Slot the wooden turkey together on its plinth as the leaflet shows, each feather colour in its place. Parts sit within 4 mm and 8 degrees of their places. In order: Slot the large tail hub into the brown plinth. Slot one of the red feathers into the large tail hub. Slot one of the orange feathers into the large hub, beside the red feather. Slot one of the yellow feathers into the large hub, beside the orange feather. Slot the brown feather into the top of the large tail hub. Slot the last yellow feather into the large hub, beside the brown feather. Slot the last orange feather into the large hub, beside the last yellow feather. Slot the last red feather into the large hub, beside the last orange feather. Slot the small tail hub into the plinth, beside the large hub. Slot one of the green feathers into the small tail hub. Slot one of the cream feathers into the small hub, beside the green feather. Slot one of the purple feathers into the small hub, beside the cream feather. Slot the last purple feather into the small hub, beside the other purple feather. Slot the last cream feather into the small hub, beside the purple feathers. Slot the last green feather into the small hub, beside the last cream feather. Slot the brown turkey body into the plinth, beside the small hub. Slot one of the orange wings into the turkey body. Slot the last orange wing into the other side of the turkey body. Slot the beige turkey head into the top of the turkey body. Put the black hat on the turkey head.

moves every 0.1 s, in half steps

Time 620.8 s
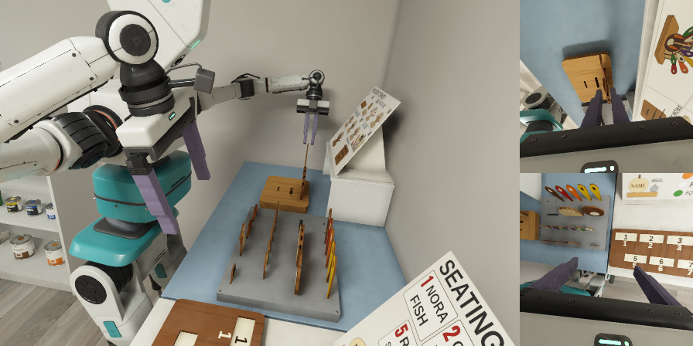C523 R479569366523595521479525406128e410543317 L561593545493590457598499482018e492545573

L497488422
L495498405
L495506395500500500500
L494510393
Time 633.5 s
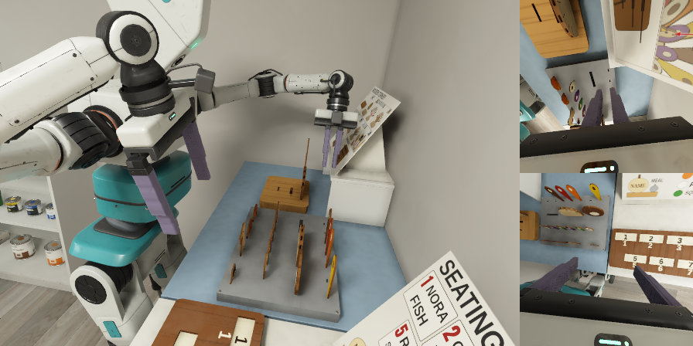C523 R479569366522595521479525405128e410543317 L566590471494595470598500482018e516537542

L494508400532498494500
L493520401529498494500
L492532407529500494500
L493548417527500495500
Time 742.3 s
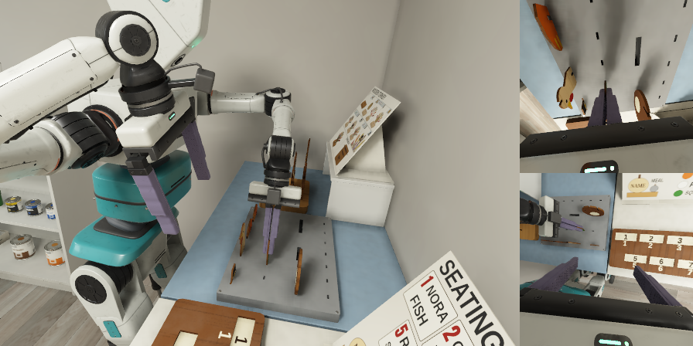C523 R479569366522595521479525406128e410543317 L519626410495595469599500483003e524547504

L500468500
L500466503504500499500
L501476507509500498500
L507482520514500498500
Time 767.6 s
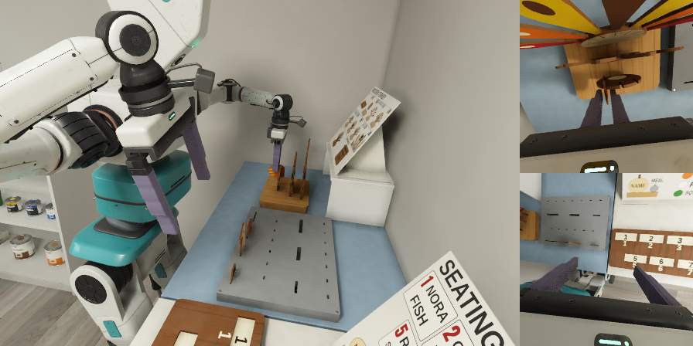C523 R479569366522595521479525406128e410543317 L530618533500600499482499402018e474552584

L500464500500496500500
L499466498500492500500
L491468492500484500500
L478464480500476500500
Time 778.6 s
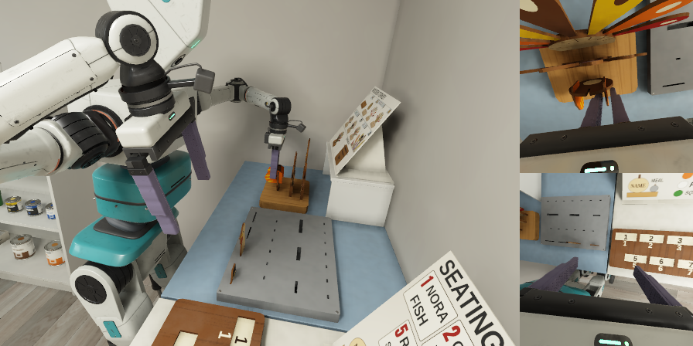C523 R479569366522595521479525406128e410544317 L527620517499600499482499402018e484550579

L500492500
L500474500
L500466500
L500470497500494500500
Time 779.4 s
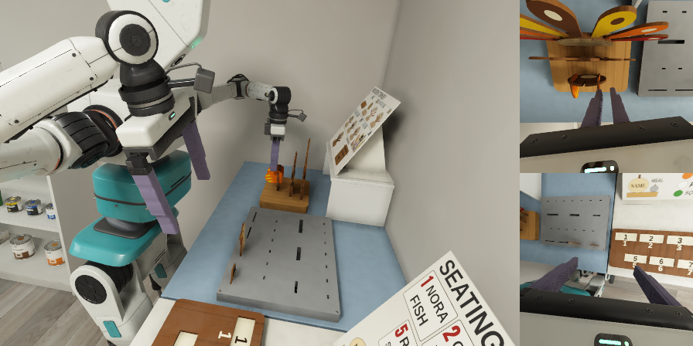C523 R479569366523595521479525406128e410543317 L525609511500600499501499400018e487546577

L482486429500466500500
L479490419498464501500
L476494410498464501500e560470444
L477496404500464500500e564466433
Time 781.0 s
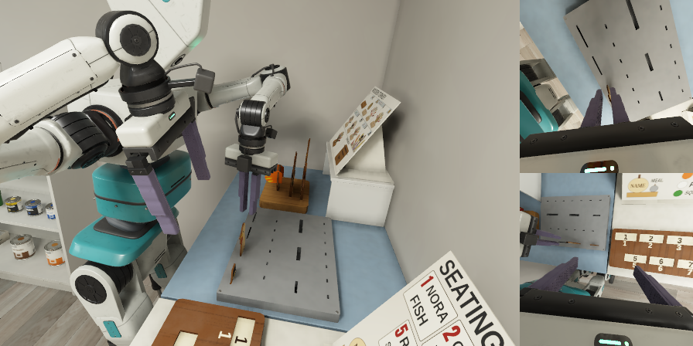C523 R479569366522595520479525405128e410543317 L504610428500600500590500457018e520529503

L486514446499466498500e490496445
L492516465499470498500e493500464
L495518478498474501500e498506479
L498514488498480501500
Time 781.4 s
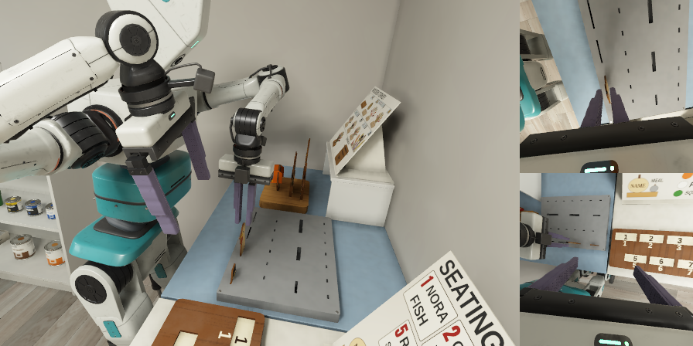C523 R479569366523595521479525406128e410543317 L502613421500600500597500478018e518529493

L499518496499486498500
L499528498
L500532500500498500500
L503530500
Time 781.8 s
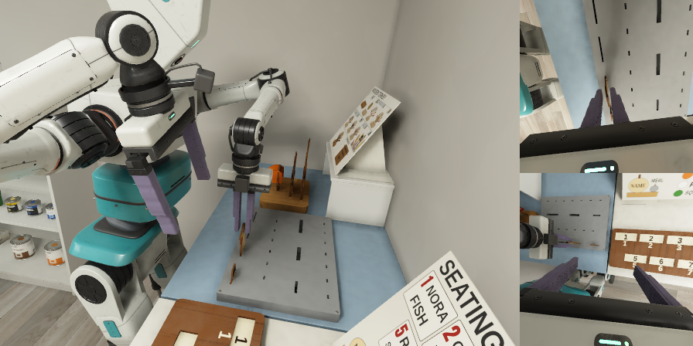C523 R479569366522595521479525406128e410543317 L502619421500600500598500482018e519532492

L500522500
L498514501
L500508500
hold
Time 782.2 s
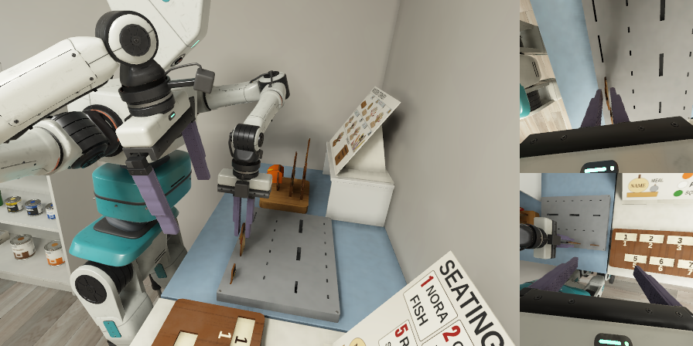C523 R479569366523595521479525406128e410543317 L502622421500600500598500482018e519534491

hold
hold
L500500500500500500482
hold
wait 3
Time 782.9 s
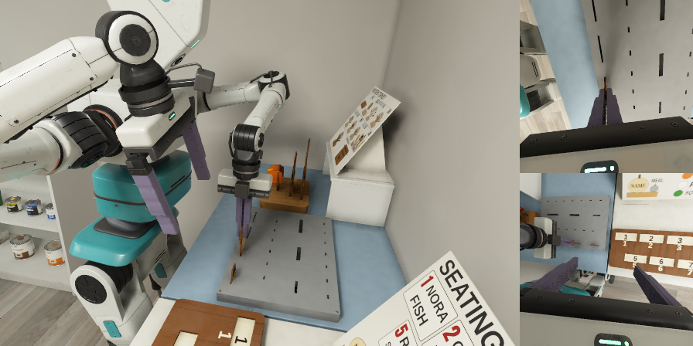C523 R479569366523595521479525406128e410543317 L502622421500600500598500482004e519534491

hold
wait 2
L500482500
L500466500
L501470504500506500500
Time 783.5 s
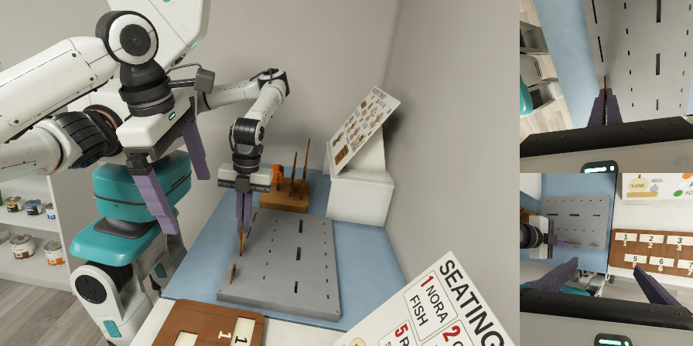C523 R479569366523595521479525406128e410543317 L502617421500600500598499482004e519532492

L502484512500514500500
L506484526500524500500
L513480547501530502500
L518474568501534502500
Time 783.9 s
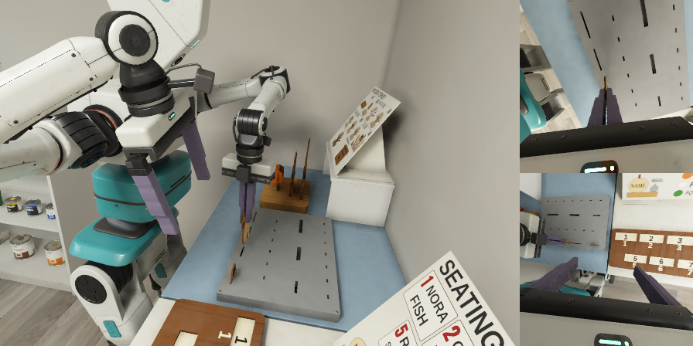C523 R479569366523595521479526406128e410543317 L504613429500600500593500463004e520530499

L521472584502536499500
L525472594502538499500
L527472600503538500500e491494604
L527472603503536500500e482496606
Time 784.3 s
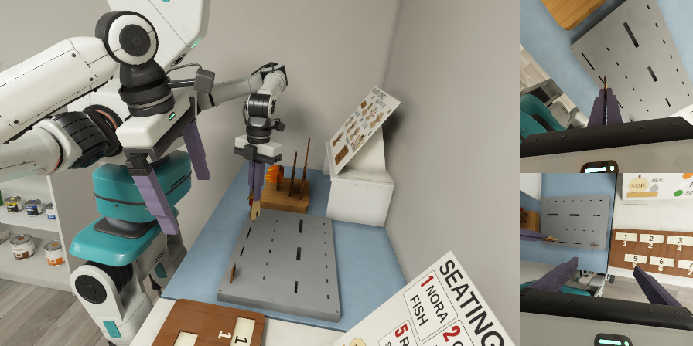C523 R479569366523595521479526406128e410543317 L510607450501600499579499438004e520529521

L527474603503536500500e475502607
L527474603503538500500e468508605
L527474603503538500500e462512600
L525474602503538500500e455516596
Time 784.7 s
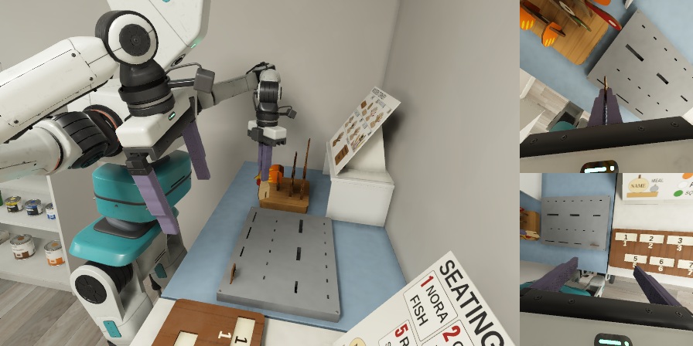C523 R479569366523595521479526406128e410543317 L516601472501600499558499418004e513531545

L525474602503538500500e450520589
L525474602503538500500e445520583
L527474603503538500500e443524575
L527474603503536500500e440524566
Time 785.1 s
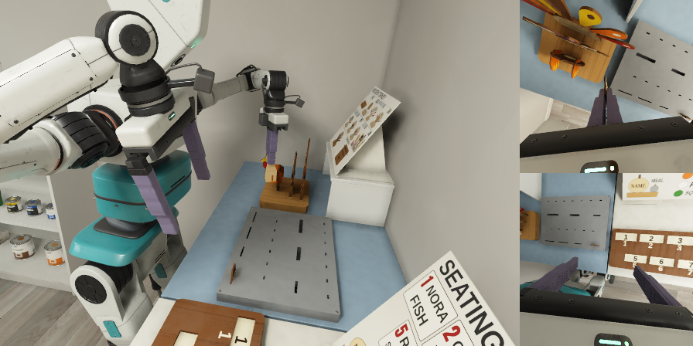C523 R479569366523595521479526406128e410543317 L521595494501600499532499405004e501536564

L530472603503536500500e441522557
L528474602503538500500
L526476596504538499500
L524482582503534497500
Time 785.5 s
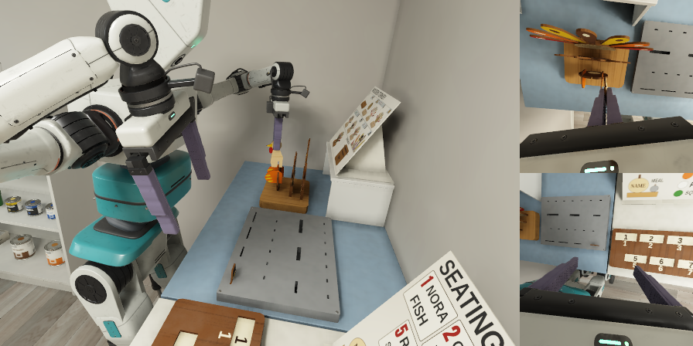C523 R479569366523595521479525406128e410543317 L527590515501600500504500400004e488541576

L519486565503532500500
L512494545503528500500
L509500526502522499500
L505508512502514499500
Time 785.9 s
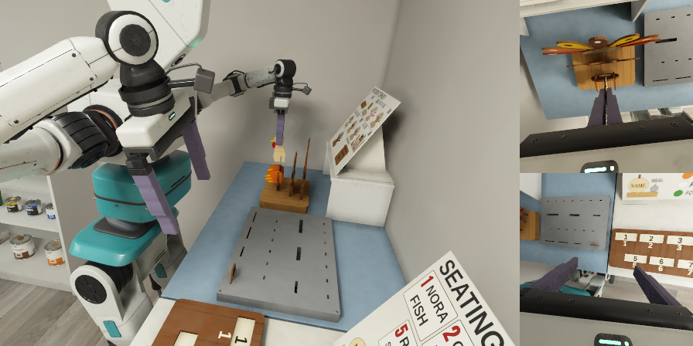C523 R479569366523595521479525406128e410543317 L530589524502600500485500401004e483544579

L503514503500508500500
L501514502
L500510500500500500500
L500506500
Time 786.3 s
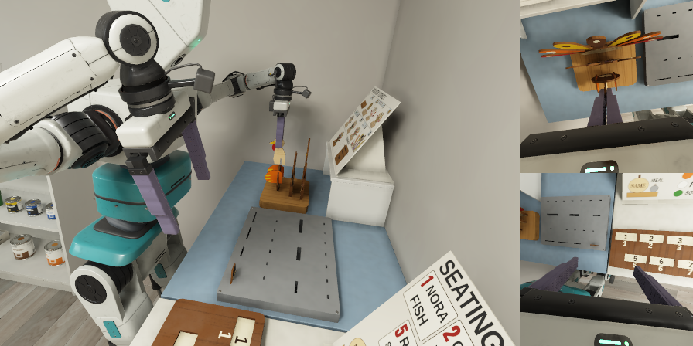C523 R479569366522595521479525406128e410543317 L530592524502600500482501402004e483545579

L500504500
hold
hold
hold
L497500500
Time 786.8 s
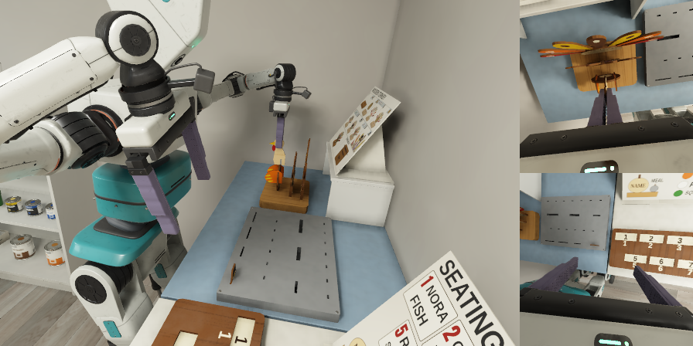C523 R479569366523595521479525406128e410543317 L530592524502600500482500402004e482545579

L494502502500502497500
L493504504499502496500
hold
L498502501499500498500
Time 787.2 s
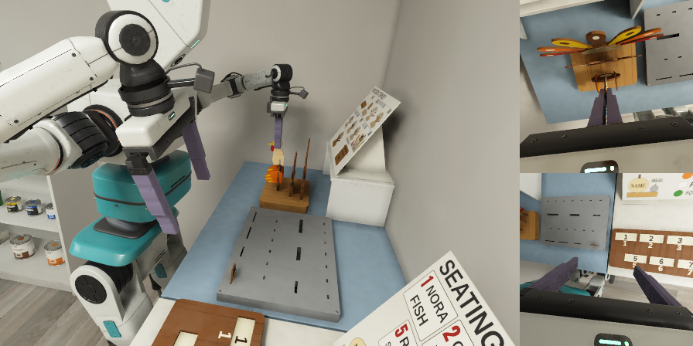C523 R479569366523595521479525406128e410543317 L529593525504600500482500402004e480546581

L500506500
L500510500
L502512499
L502512499
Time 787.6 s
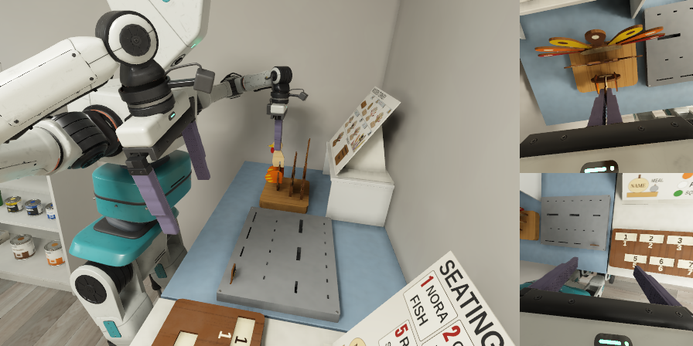C523 R479569366522595521479525406128e410543317 L529595525504600499482500402004e480547581

L500512500
L498512501
L500510500
L502510499
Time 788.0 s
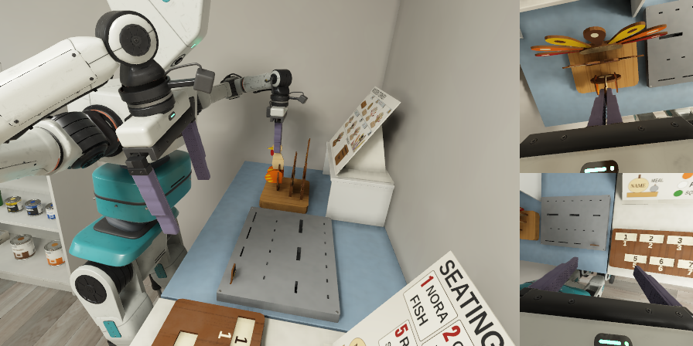C523 R479569366523595521479525406128e410543317 L529597525504600499482500402004e479547581

L500512500
L501512502
L501512502
L500512500
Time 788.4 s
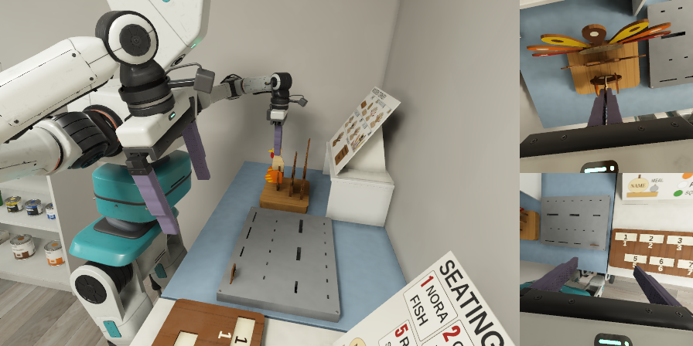C523 R479569366523595521479525406128e410543317 L529600525504600499482500402004e479548581

L499510498
L500510500
L501512502
L500512500
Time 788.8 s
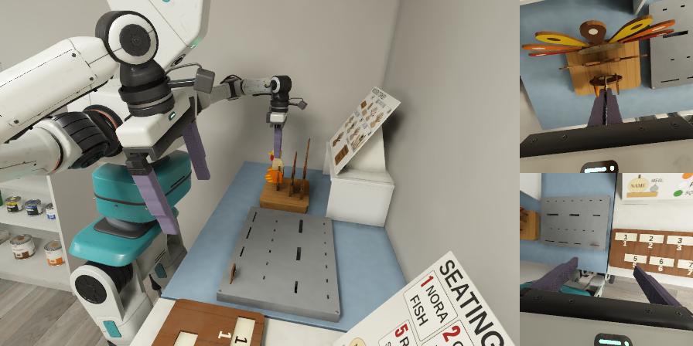C523 R479569366523595521479525406128e410543317 L529602525504600499482500402004e479549582

L502510499
L502510499
L502512499
L500512500
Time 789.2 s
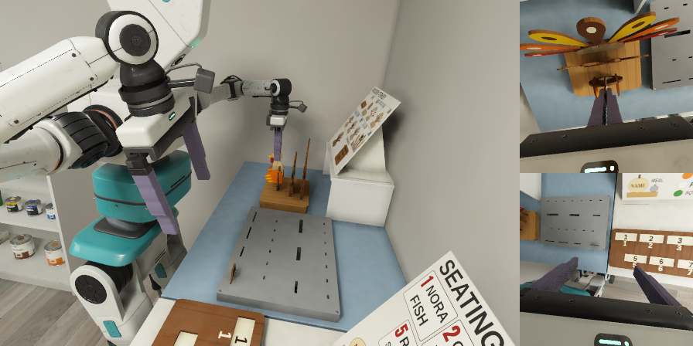C523 R479569366522595521479525406128e410543317 L529605525504600499482500402004e479549582

hold
L500502500
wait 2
L500502500500500500514
hold
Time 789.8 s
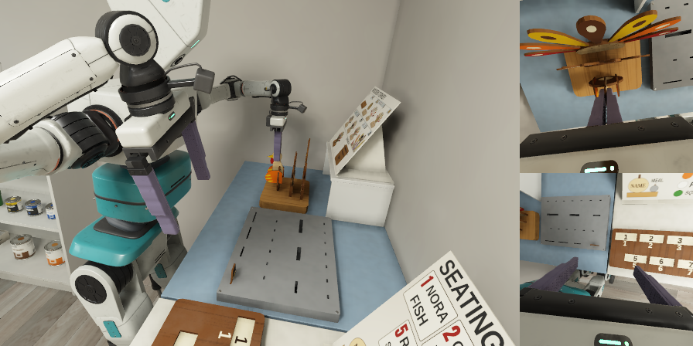C523 R479569366523595521479525406128e410543317 L529605525504600500482500402004e478549582

hold
hold
hold
hold
L500494500
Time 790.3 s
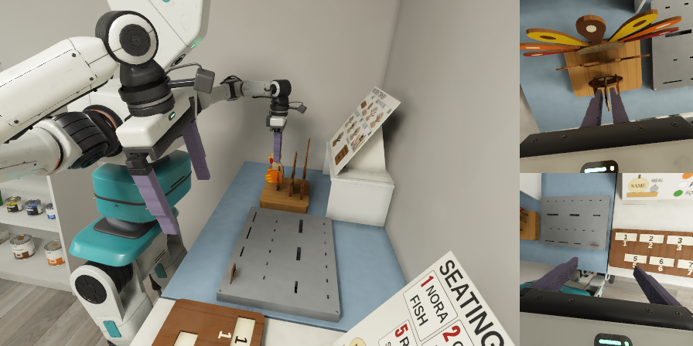C523 R479569366523595521479525406128e410543317 L529605525504600499482500402018e478549582

L500474500
L497454497500498500500
L495446488500492500500
L492450475500484503500
